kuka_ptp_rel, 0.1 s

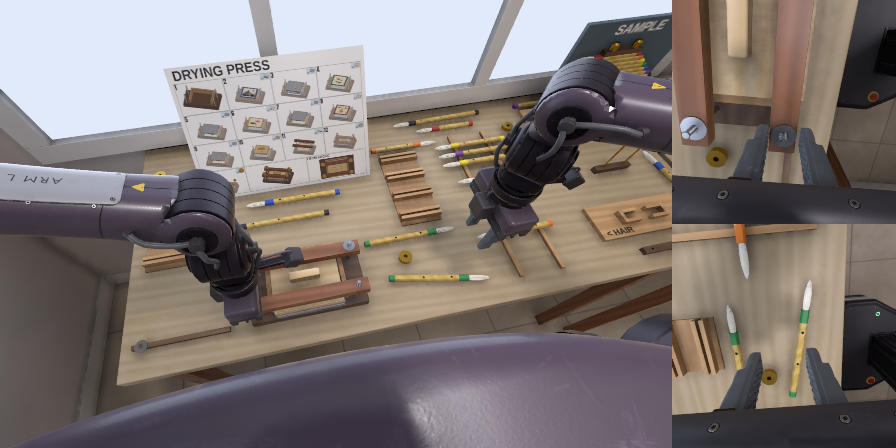R joints 117 78 -129 124 -76 -3 44, 359 -333 932, 0 0 -100, -100 -1 0, 40. L joints 93 29 -116 123 -68 -11 -89, 328 93 873, 0 1 -100, -100 0 0, 28. Torso joints 760. Base. Head -12 59. Camera 122 -15 1455, 50 -10 -86, -20 -98 0

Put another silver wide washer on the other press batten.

L: GRIP(37.0)
